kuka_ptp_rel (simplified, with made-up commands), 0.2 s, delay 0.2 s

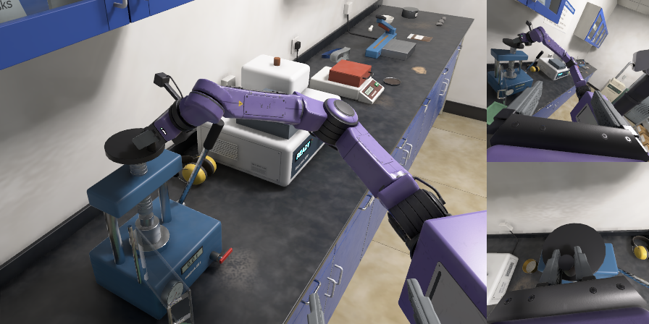R joints 144 66 57 85 43 86 24, 613 -538 480, 66 -45 -60, -56 -83 0, 26. L joints 158 48 46 97 55 -87 142, 392 81 612, -28 -95 -14, -93 24 26, 94. Torso joints 822. Camera 592 343 1003, -19 -80 -57, -97 23 1

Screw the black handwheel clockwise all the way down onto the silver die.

R: PTP_REL {A1 -2.91, A2 -4.28, A3 0.68, A4 -3.65, A5 1.67, A6 -1.63, A7 1.74}
R: GRIP(22.0)
L: PTP_REL {A1 -0.54, A2 0.07, A3 -0.09, A4 -0.60, A5 0.13, A6 -0.68, A7 0.13}
